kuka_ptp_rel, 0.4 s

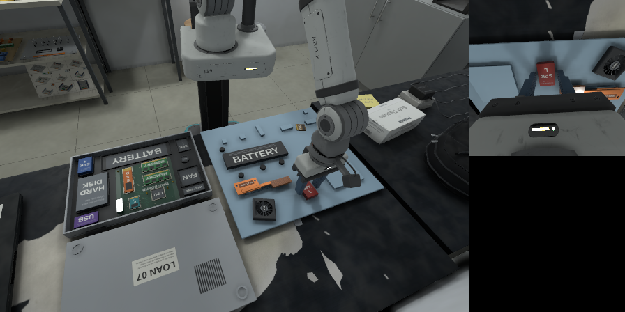R joints -16 53 86 0 41 3, 651 168 35, 0 0 -100, 23 -97 0, 44. Torso joints 486. Base. Camera 942 -93 536, -64 13 -76, 17 99 3

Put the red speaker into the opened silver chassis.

PTP_REL {A1 0.00, A2 0.19, A3 -0.13, A4 0.00, A5 0.01, A6 0.00}
GRIP(21.6)
